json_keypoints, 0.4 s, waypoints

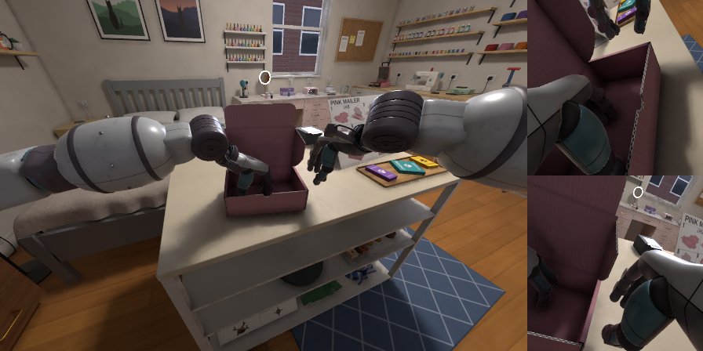R 750 -150 906, 15 23 -96, 99 0 15, 40, tips 21 28 153, 29 89 155, 6 88 154. L 736 37 823, 0 0 -100, -69 72 0, 75, tips 25 -13 154, 30 -109 155, 5 -107 154. Base. Head 1 32. Camera 284 0 1184, 85 2 -53, 2 -100 0
{"right": {"points": [731.8, -176.8, 1022.0, 720.1, -149.8, 901.9, 778.9, -149.6, 910.9], "thumb": [21.1, 28.3, 153.2], "index": [29.4, 88.5, 155.0], "middle": [6.1, 87.9, 154.5]}, "left": {"points": [735.8, 37.2, 942.9, 703.1, 71.3, 822.9, 768.6, 2.8, 822.9], "thumb": [25.4, -12.6, 153.8], "index": [29.8, -108.9, 154.6], "middle": [5.4, -106.7, 154.3]}, "base": [0.0, 0.0, 0.000], "head": [0.020, 0.558]}

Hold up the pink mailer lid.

{"right": {"points": [739.8, -178.2, 1021.7, 725.2, -148.2, 902.3, 787.2, -147.7, 911.2], "thumb": [21.1, 25.3, 153.2], "index": [29.3, 89.6, 155.3], "middle": [6.1, 90.9, 154.5]}, "left": {"points": [735.2, 44.7, 923.3, 699.2, 83.9, 802.2, 775.3, 2.6, 804.4], "thumb": [10.0, 4.5, 151.5], "index": [29.8, -107.9, 154.8], "middle": [5.9, -106.0, 155.0]}, "base": [0.0, -0.3, -0.001], "head": [0.021, 0.559]}
